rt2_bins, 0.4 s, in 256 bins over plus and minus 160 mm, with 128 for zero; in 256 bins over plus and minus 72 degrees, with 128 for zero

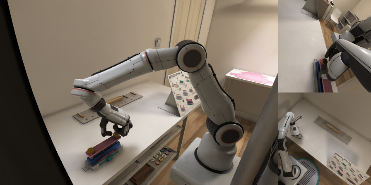R 457 252 880, 0 1 -100, -57 -82 -1, 19, tips 24 38 155, 24 95 156, 9 61 105, -14 57 94, -30 56 85. Base. Camera -19 693 1406, 57 -71 -41, -76 -65 7

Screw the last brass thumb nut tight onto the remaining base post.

0 128 126 128 128 128 202 220 128 128 128 128 128 128 128 128 128 128 128 128 128 128 128 128 128 128
